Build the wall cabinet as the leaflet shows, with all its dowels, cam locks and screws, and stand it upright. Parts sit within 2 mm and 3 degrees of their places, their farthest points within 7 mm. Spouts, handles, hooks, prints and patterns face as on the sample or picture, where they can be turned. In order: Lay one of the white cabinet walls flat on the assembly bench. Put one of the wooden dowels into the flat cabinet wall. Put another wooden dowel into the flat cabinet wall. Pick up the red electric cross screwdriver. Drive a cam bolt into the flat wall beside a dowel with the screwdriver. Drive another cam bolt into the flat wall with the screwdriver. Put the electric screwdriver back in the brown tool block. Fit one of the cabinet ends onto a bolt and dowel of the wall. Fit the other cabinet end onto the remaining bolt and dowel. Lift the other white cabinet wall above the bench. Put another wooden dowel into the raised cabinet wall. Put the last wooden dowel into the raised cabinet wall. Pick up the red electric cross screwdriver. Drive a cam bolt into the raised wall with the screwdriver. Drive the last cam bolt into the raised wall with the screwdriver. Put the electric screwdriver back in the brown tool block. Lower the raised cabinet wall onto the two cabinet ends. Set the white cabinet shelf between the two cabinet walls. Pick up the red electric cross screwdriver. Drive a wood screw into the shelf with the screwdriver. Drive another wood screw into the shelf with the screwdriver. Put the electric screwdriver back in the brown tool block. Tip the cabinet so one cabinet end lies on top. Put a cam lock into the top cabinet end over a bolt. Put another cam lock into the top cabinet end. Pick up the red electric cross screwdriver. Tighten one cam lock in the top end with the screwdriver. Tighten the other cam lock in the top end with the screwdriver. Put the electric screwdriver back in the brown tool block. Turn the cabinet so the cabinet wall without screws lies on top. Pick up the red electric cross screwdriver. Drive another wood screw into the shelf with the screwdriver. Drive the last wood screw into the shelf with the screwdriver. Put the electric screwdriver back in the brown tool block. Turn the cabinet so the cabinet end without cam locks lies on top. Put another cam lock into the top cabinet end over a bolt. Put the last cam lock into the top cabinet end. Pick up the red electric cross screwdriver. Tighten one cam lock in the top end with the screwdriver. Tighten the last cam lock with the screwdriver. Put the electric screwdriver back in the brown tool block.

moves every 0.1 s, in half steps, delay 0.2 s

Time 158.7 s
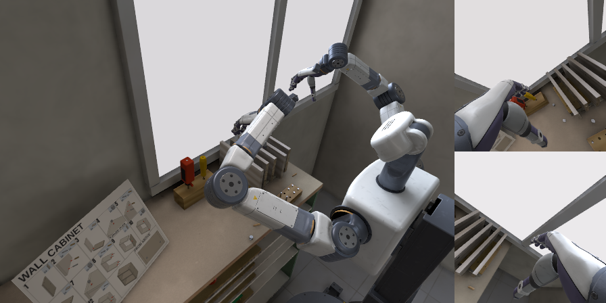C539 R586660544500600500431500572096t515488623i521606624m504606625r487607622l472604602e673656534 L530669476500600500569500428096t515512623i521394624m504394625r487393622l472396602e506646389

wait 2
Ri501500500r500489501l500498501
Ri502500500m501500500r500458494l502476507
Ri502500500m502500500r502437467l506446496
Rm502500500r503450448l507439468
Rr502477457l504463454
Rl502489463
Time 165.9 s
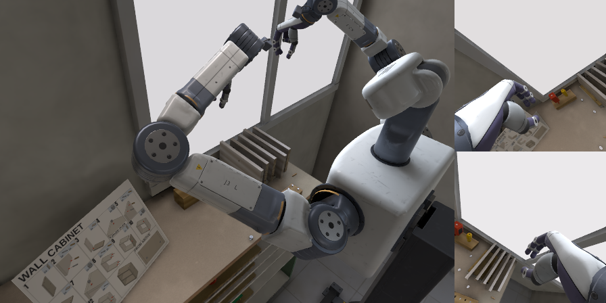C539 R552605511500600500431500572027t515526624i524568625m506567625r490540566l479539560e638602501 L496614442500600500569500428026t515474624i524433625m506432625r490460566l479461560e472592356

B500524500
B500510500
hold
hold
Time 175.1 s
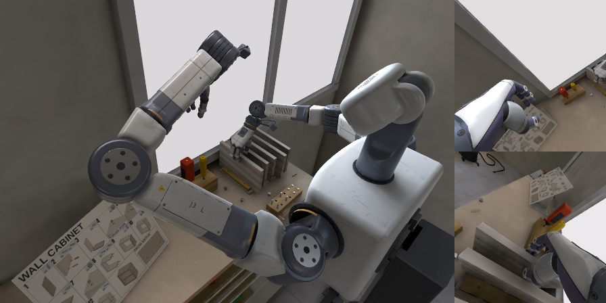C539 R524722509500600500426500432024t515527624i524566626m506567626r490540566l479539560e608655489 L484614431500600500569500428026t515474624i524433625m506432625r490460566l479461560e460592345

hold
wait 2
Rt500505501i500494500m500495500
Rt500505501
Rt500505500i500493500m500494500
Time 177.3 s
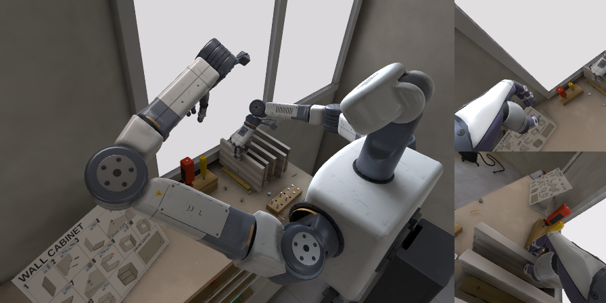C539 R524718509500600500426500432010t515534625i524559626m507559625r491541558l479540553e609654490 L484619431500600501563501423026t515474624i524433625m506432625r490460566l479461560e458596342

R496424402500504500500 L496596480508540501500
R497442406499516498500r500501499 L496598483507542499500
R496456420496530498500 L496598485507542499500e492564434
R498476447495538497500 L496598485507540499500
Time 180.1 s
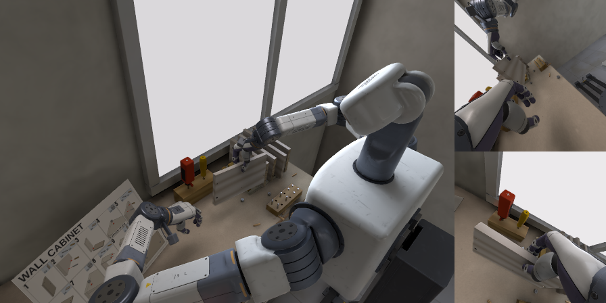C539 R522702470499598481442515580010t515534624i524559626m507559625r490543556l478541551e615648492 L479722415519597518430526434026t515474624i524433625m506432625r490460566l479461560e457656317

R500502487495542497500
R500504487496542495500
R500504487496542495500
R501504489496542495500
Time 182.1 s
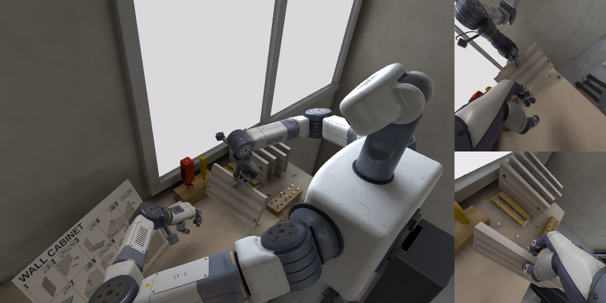C539 R518712457472592472564540566010t516534624i524559626m507559625r490543556l478541551e591658484 L479722415519597518430526433026t515474624i524433625m506432625r490460566l479461560e457656316

R478540477470500533500
R478540477470500533500t503527489
R476540478470500533500e545536488
R475542476470500533500e540536485
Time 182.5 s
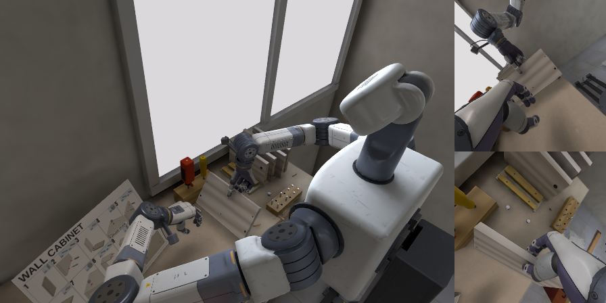C539 R513720451454577455555564553010t516534624i524559626m507559625r490543556l478541551e599666483 L479722415519597518430526434026t515474624i524433625m506432625r490460566l479461560e457656316

R475542476472498532500e537538482
R477544475470498533500e533542477
R477542475470500533500
R477542475472500532500
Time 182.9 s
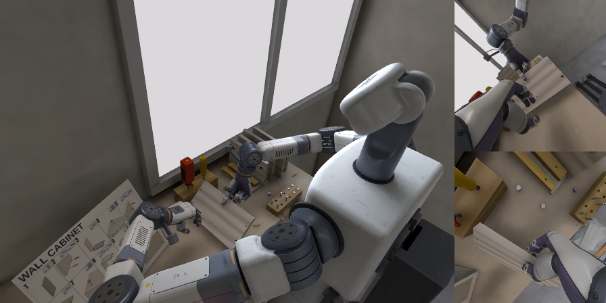C539 R508728446440555442540583538010t515534625i524559626m507559625r490543556l478541551e607674480 L479722415519597518430526433026t515474624i524433625m506432625r490460566l479461560e457656317

R478536477475500529500
R486522486484500518500
R492508494
R499500498
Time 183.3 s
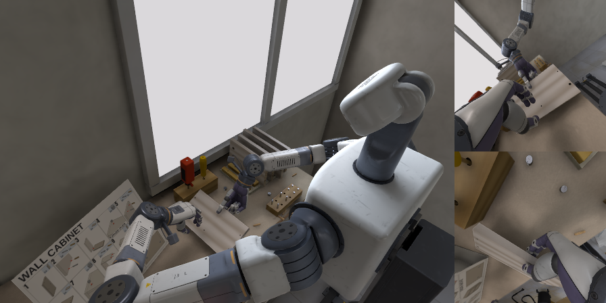C539 R503735441432531434522595521010t515533625i524558626m507559625r490543556l478541551e611682475 L479722415519597518430526433026t515474624i524433625m506432625r490460566l479461560e457656317

R502498499498500501500
hold
Rt504528488i498486494
R500510500 L505512506
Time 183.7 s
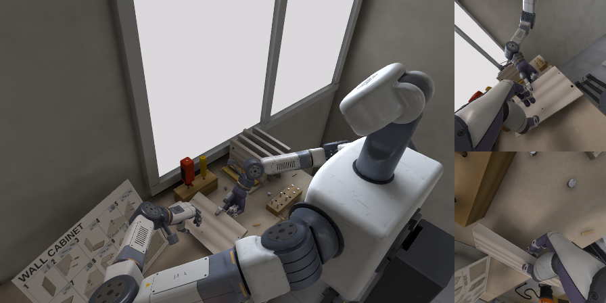C539 R502736440431526433519596519010t515533625i524558626m507559625r490543556l478541551e612684473 L479722415519597518430526433026t515474624i524433625m506432625r490460566l479461560e457656317

R499530498500504503500 L513536518
R500542497500506503500 L522560529
R502536499 L528578539
R500526500 L528584539
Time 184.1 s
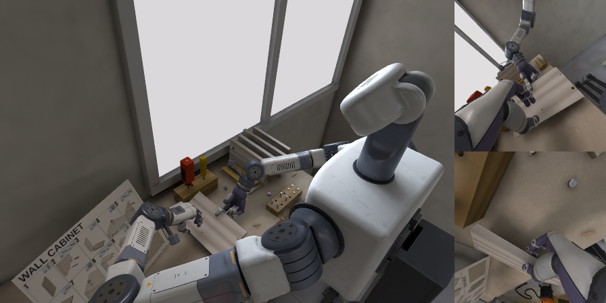C539 R502739440430526434518597518010t515533625i525558625m507559625r490543556l478541551e612685472 L480725417519597518430526433026t515474624i524433625m506432625r490460566l479461560e457657318

R500518500 L524578532e517544546
R502516499 L515564518
R502514499500502500500 L506546508
R502516499 L501530502
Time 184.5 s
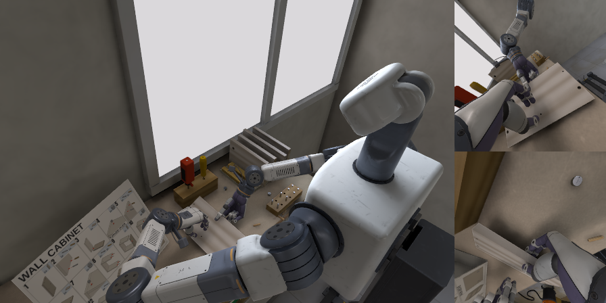C539 R502745440429526435518597518010t516533625i525558625m507559625r490543556l478541551e612687470 L485740424519597518430526434026t515474624i524433625m506432625r490460566l479461560e460667328

R502516499 L500520500
R500512500 L500516500
R500508500 L500516500
L499514498
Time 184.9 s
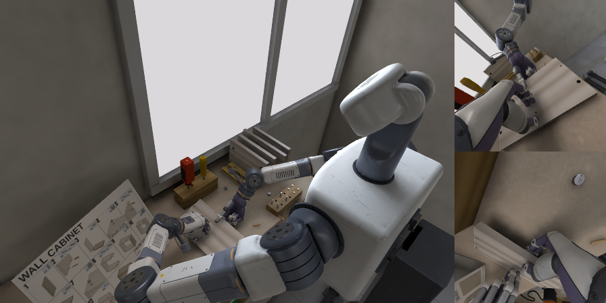C539 R502748440428526435518597518010t516534624i525559625m507559625r490543556l478541551e611689469 L486748425519597518430526433026t515474624i524433625m506432625r490460566l479461560e462671331

hold
hold
hold
R499508498505498493500t501514495i498493498m499494497 Lm501500500
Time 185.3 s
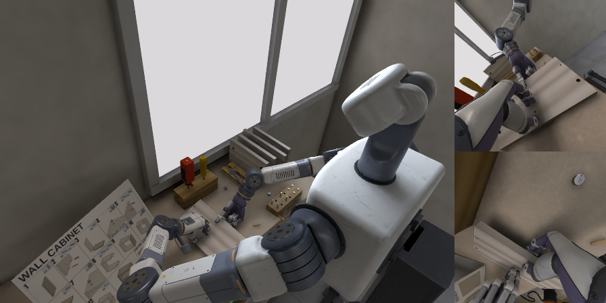C539 R502748440428526436519597518010t516534624i525559625m507558625r490543556l478541551e611689469 L486748425519596519430527434026t515473624i524432625m506433625r490460566l479461560e463672331

R499508498511498488500t500501500i500499500m500499500
R499510498516500482500t500498500i500502500m500502500e475484511 Li500501501
R499510498520500478500t500496500i500504500m500504500
R501508502524500475500t500494499i500508499m500509499r500499502l500499501 Lt500503501m499500500
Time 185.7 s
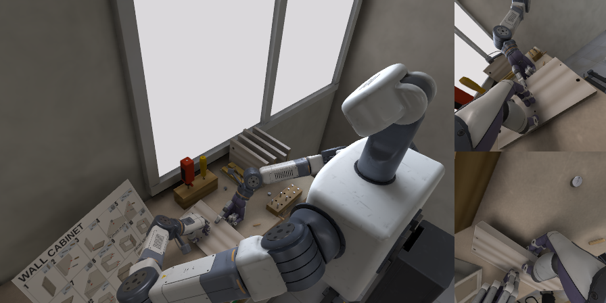C539 R502749440430533437523594523012t516532625i525560626m507559626r490543556l478541551e610688470 L485749425519597518430526433025t515472624i524432625m507433625r490460566l479461560e463672331

R504506505520500478500i499507499m500509499r500500504l501497503
R508504509514500486500t499498500i499503500m499508499r500499504l500498505 Lt500505501i500500499
R513504513m499507499r500497504
R516506516r500497504l500500502 L503508500t500507501
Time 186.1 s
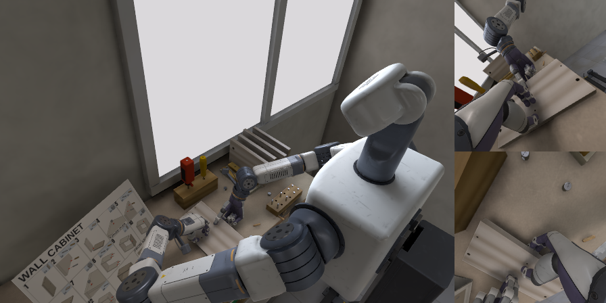C539 R502750440436551443536586536024t516526624i525567625m507564625r490542559l479539553e603685471 L485749425519597518430526433022t515470624i524433626m506433625r490460566l479461560e463672331

R517506517i499499500m500507501r500499505l501500502
R516506516m500508502 Lt500507502
R514506514l501500502 Lt500507502
R514506514m500508503l500500502 Lt500508502
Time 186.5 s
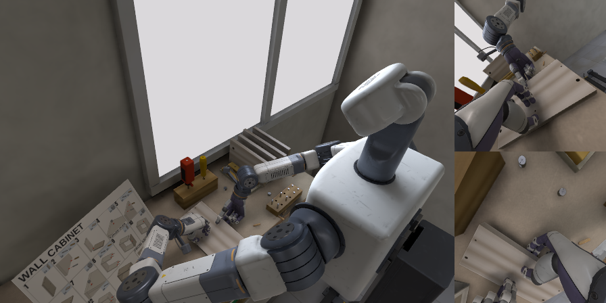C539 R504750442437553443537585537023t515527624i524566625m506564623r490540565l479539557e604684472 L486749425519597518430526433024t515472624i524433625m506433625r490460566l479461560e463672331

R516506516
R517504517 Lt500509501
R518500519m500508502l500500501
R520490517 Lt500509501
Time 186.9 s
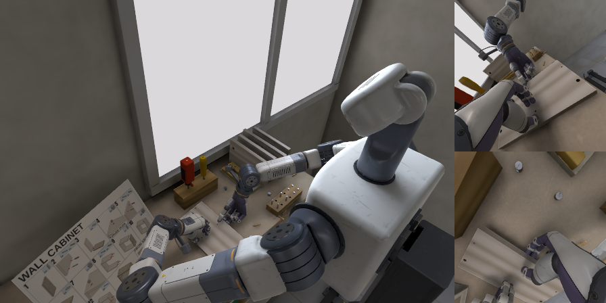C539 R506749444437553443537585537024t515527624i524566626m506566625r490540566l479539559e606683473 L486749425519597518430526434024t515472624i524433625m506433625r490460566l479461560e463672331

R517482514m501506501 Lt500509501
R511484509
Rm500495499
Rm500494499
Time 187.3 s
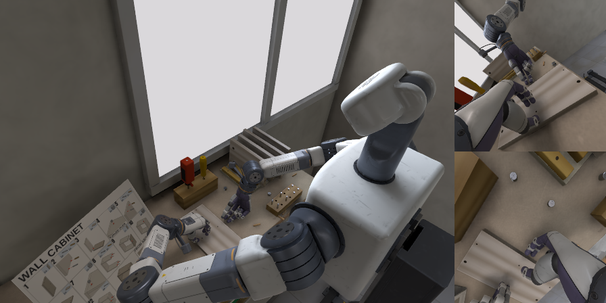C539 R509747447437553443538585537028t515527624i524566625m506573627r490540566l478539560e609682475 L486749425519597518430526434026t515473624i524433625m506433625r490460566l479461560e463672331

hold
Rm500497499 Lt499508502
R498500501
hold
R497500503 Lt499509501
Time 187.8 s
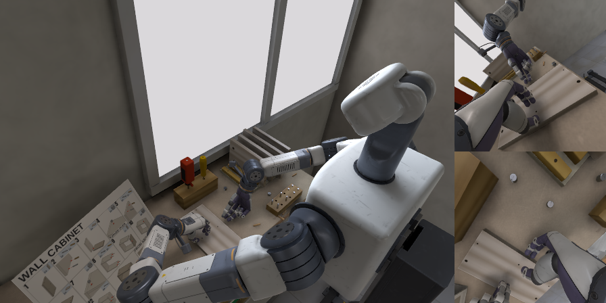C539 R509746447437553443538585537024t515527624i524566625m506567625r490540566l478539560e610681475 L486749425519597518430526433026t515473624i524433625m506433625r490460566l479461560e463672331

hold
hold
hold
R501478504 L496476495
R505456506 L492442491498496501500
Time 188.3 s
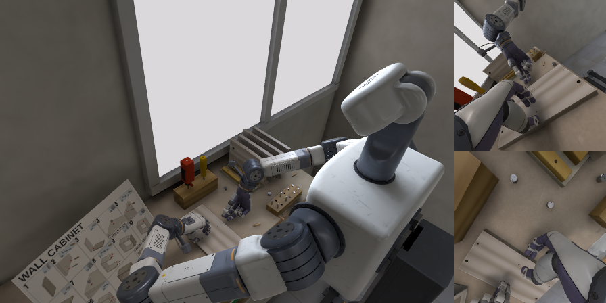C539 R509746448437553443538585537024t515527624i524566625m506566625r490540566l478539560e610681475 L486749425519597518430526433026t515473625i524433625m506433625r490460566l479461560e463672331

R506446508e509474521 L481410480497486503500t500501500e467434454
R508456504 L471400462493478504500t501494499
R507474502 L462396451490472503500t501493499
L461398447488470505500
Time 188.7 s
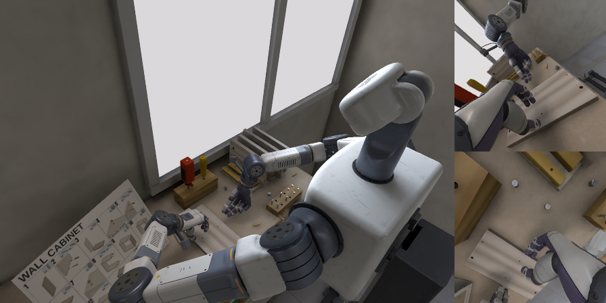C539 R510740449437553443538585537024t515527624i524566625m506566625r490540566l478539560e611679477 L484740424517597517432524431033t514481626i524433625m506433625r490460566l479461560e460666326

L458400449488468505500
L458400449488468505500
L458400449488468505500t500499500e506430430
L456400448490468506500e513436432
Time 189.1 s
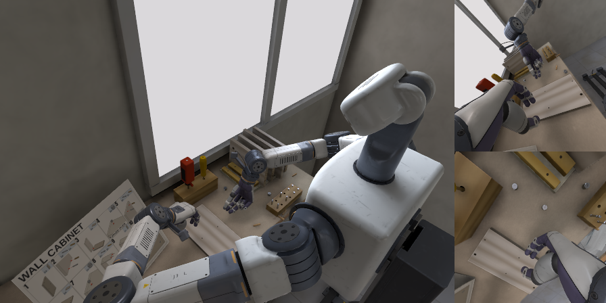C539 R511736449437553443538585537024t515527624i524566625m506566625r490540566l478539560e612677479 L476719413511599513447517417027t515475625i524433625m506433625r490460566l479461560e456649312

L456400448488468505500e517442433
L456400448488468505500
L458402449488468505500
L460406452490470503500
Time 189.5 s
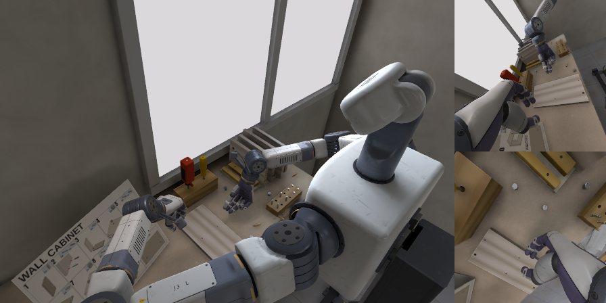C539 R511736449437553443538585537024t515527624i524566625m506566625r490540566l478539560e612677479 L467700403504600508466509407026t515474625i524433625m506433625r490460566l479461560e458637298

L468424462493476504500
L477446472494484502500
L488472486496492501500
L495490497
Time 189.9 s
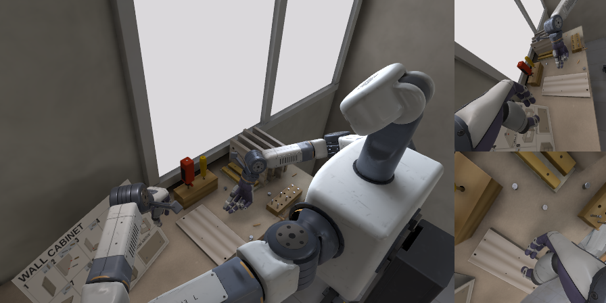C539 R511736449437553443538585537024t515527624i524566625m506566625r490540566l478539560e612677479 L459682393501600502485502401026t515474625i524433625m506433625r490460566l479461560e463630288

hold
hold
hold
hold
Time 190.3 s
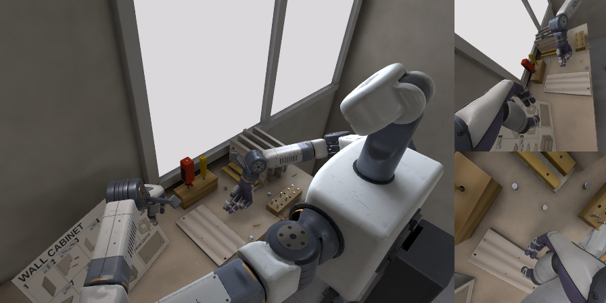C539 R511736449437553443538585537024t515527624i524566625m506566625r490540566l478539560e612677479 L458678392500600500489500401026t515474625i524433625m506433625r490460566l479461560e463630287

hold
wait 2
R502500499t500499500i500502500
Rt499491501i499512502m499493496
Rt500477502i497526502m499481478
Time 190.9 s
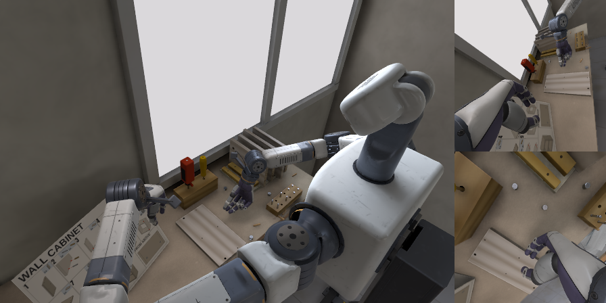C539 R511736449437553443538585537024t515527624i524566625m506566625r490540566l478539560e612677479 L458678392500600500489500401026t515474625i524433625m506433625r490460566l479461560e463630287

R500500500t500467500i493532499m499479462
Rt501470497i493526496m499486461
Rm500497474
Rm501500487
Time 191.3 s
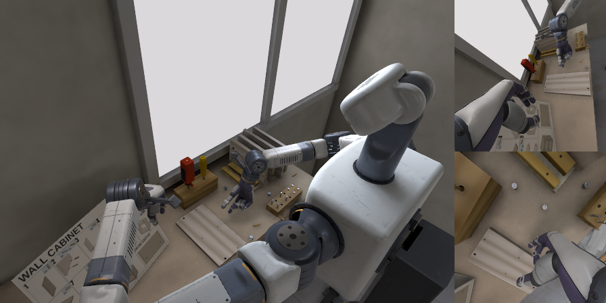C539 R511736449437553443538585537056t515500626i520596627m504545594r490540566l478539560e612677479 L458678392500600500489500401026t515474625i524433625m506433625r490460566l479461560e463630287

Rm501500495
Rm501499497
Rt499502501i499498501
R513488500506502498500t499516501i499483499
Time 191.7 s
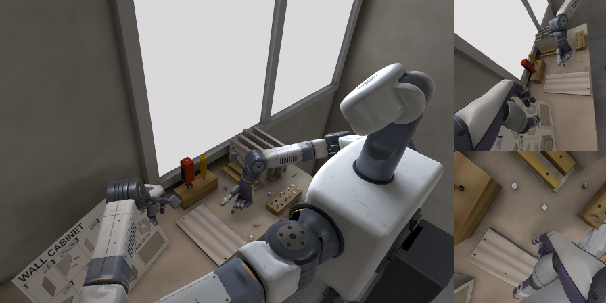C539 R511736449437553443538585537072t516488623i516605624m506544575r490540566l478539560e612677479 L458678392500600500489500401026t515474625i524433625m506433625r490460566l479461560e463630287

R536472499517504496500t500516500
R562464500528504493500t500512500
R581468500534504490500i501489485
R592478501537504488500i501489485
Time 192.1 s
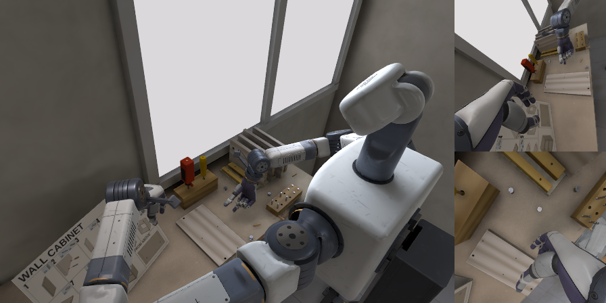C539 R515733449437558448540581543050t515501624i515589623m506543574r490540566l478539560e614676480 L458678392500600500489500401026t515474625i524433625m506433625r490460566l479461560e463630287

R597488500538504489500t500499497i501490487e554496499
R598496499538504489500t501505494i501491496e560518481
R600500498538504489500t501511486i501491499e567538465
R600500498538506489500t501511484i502489500e569544455
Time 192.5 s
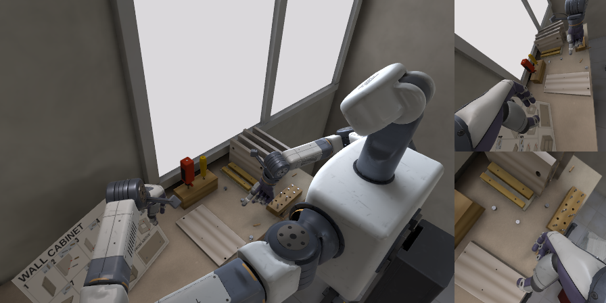C539 R533730450441573467547565560040t515504624i516576608m506543574r490540566l478539560e624673482 L458678392500600500489500401026t515474625i524433625m506433625r490460566l479461560e463630287

R598502499538506489500t501509488i501495500e569544448
R591510500538506489500t501509495i501496500e565542443
R582522499537504488500t501510498i500498500e558540441
R571538498537504488500t501511499e548542439
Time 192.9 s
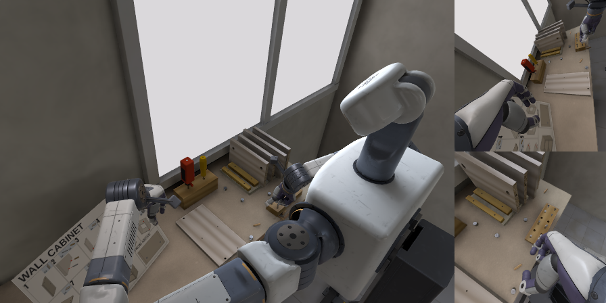C539 R553730451445583489553545572021t517518607i518565608m506543574r490540566l478539560e637680474 L458678392500600500489500401026t515474625i524433625m506433625r490460566l479461560e463630287

R560552497538506489500t500506500e540544435
R547568497539506491500t500501499i501496498r500500499l500500499e531550425
R536580496539504491500t500501500i500499500r500500501l501500500e526554413
R527578495534504490500r500500501e518548415
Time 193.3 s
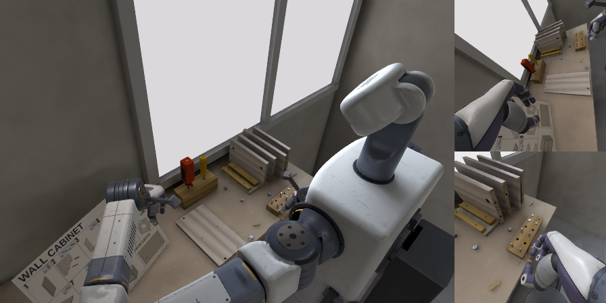C539 R567738451452587512558521579010t517529607i518563608m506543574r490540566l478539560e647688462 L458678392500600500489500401026t515474625i524433625m506433625r490460566l479461560e463630287

R519564495525504492500t500505498i500496498m500500499r500500499l500501499e511536429
R509540498516502497500t500502500i499501500m500501500r499500500l500501500e506522454
hold
R501504502502500499500r500500501l500500501
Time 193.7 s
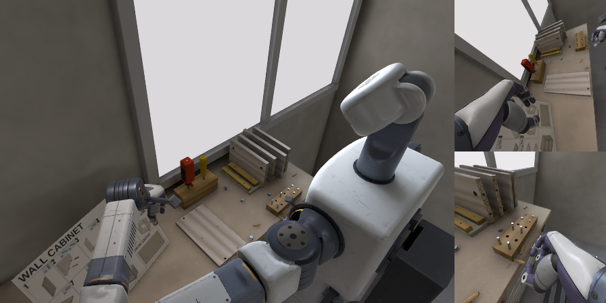C539 R572752451457585530560502580005t517531605i518560607m506543573r490540566l479539559e651697446 L458678392500600500489500401026t515474625i524433625m506433625r490460566l479461560e463630287

Rm500500501
hold
hold
R497502503
R485510510500502500500e491510486
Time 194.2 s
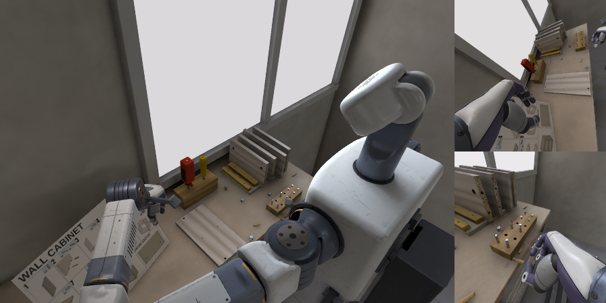C539 R572753451458585532560500580007t517531606i518563608m506544574r490540566l478539560e652698444 L458678392500600500489500401026t515474625i524433625m506433625r490460566l479461560e463630287

R473518517500504500500e484520474
R473520517500504500500e483520470
R480518514e489516475
R490516506500502500500e495510478
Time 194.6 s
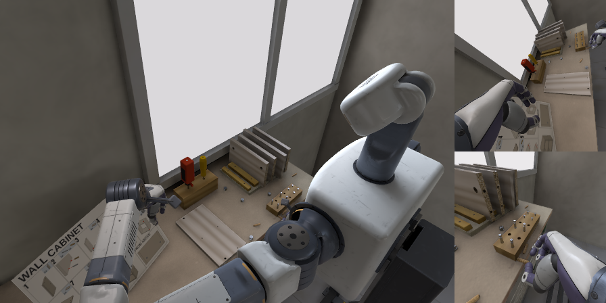C539 R569756453458585533562500579007t517531606i518563608m506544574r490540566l478539560e650700442 L458678392500600500489500401026t515474625i524433625m506433625r490460566l479461560e463630287

R497514503e499508480
R498508501
R500504500 L500500500
hold
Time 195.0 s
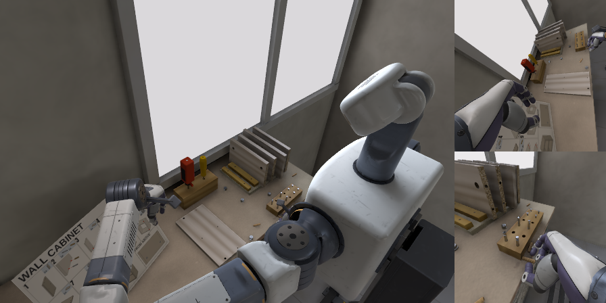C539 R567759455459585533563500578007t517531606i518563608m506544574r490540566l478539560e649702437 L458678392500600500489500401026t515474625i524433625m506433625r490460566l479461560e463630287

hold
Rt500505500i500495500
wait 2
Ri500495500
Rt500501500i500495500
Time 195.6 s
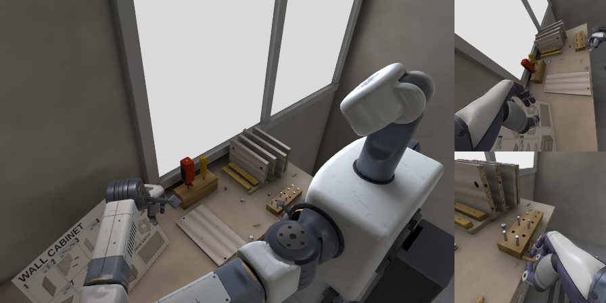C539 R567759455459585533563500578002t517534606i518560608m506544574r490540566l478539560e649702436 L458678392500600500489500401026t515474625i524433625m506433625r490460566l479461560e463630287

Rt500496500i500495500
Rt500498500i500499500
Rt500501499i500499499m500500499r500500499l501500499
Rt500503499i500498499m500500497r500500497l501500497
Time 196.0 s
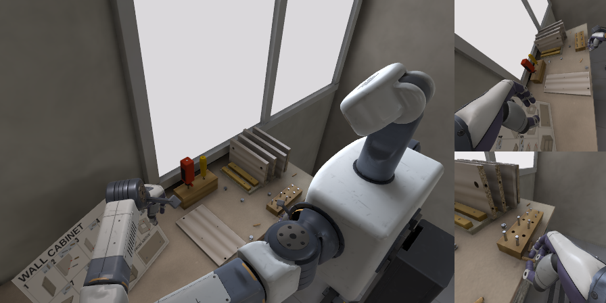C539 R567759455459585533563500578000t517535607i519555608m506544574r490540566l478539560e649702436 L458678392500600500489500401026t515474625i524433625m506433625r490460566l479461560e463630287

hold
Rt500502499m500500497r500500497
Rm500500497r500500497l500500498
Rm500500497r500501498
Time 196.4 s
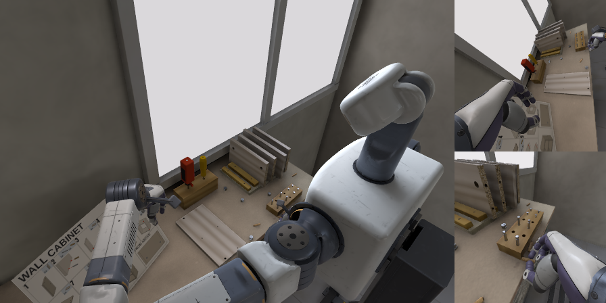C539 R567759455459585533563500578000t517535606i519554608m506544572r490540564l479540557e649702436 L458678392500600500489500401026t515474625i524433625m506433625r490460566l479461560e463630287

Rt500502499i500498499r500501498
hold
R500498500l500501499
R502488499e507502486
R501472494e512504474
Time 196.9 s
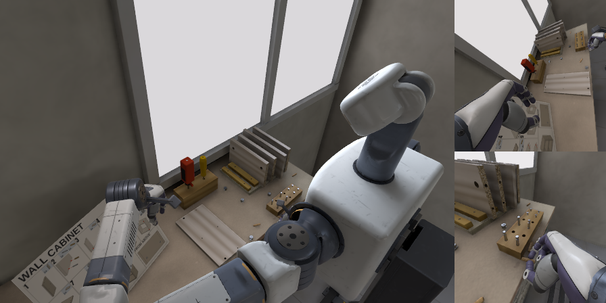C539 R567759455459585533563500578000t517536606i519554608m507544569r490541561l479540555e649702436 L458678392500600500489500401026t515474625i524433625m506433625r490460566l479461560e463630287

R490452488e507512458
R472436485t501503499m500500499r500501499e489520444
R438438482m500500498e453536422
R410446479503498500500i501497498l500500499e420544408
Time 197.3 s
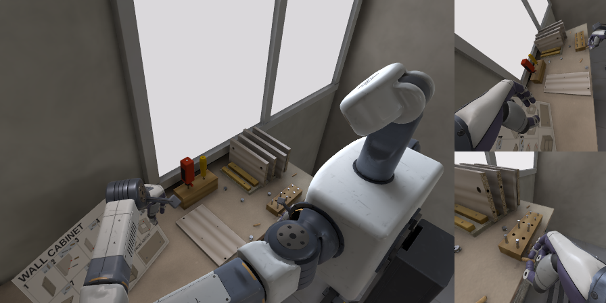C539 R566754454459585533562500578000t517536606i519554608m507544569r490541561l478541555e650703432 L458678392500600500489500401026t515474625i524433625m506433625r490460566l479461560e463630287

R403462477508492494500m500500498r500500499e409538425
R414474481514484486500t501504499i501496498m500501498r500500498l500500498e418524467
R436486488519478479500m500501498r499501498l500501498
R452494493520474478500t500503499i500497498
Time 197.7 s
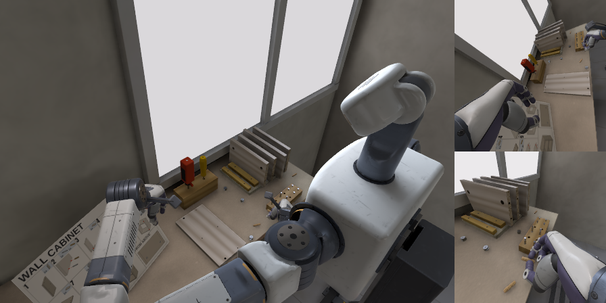C539 R552743450459585533561498579000t518536606i519554608m507544566r490542560l478541554e638711417 L458678392500600500489500401026t515474625i524433625m506433625r490460566l479461560e463630287

R462500495520470478500t500502499i500498498m500500501r500500501l501500501
R464502494520470478500m500499502
R462500492522470476500r500499502l501499502
R460500492522472476500m500500502
